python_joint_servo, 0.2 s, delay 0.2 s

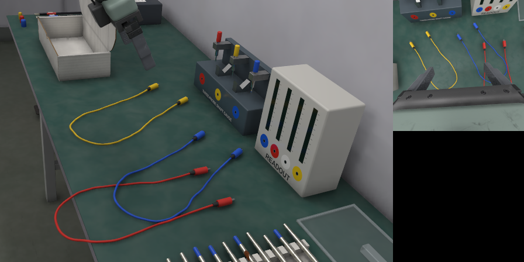R joints -2 4 13 123 -16 28 27, 501 95 224, 44 0 -90, 0 -100 0, 110. Torso joints 485. Camera 217 -674 565, 42 74 -53, 90 -43 12
arm.servo_j([-0.040, 0.075, 0.226, 2.146, -0.275, 0.496, 0.475])
arm.gripper.move(0.110)
torso.move(0.485)

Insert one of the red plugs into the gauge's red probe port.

arm.servo_j([-0.005, 0.105, 0.206, 2.160, -0.263, 0.435, 0.414])
arm.gripper.move(0.077)
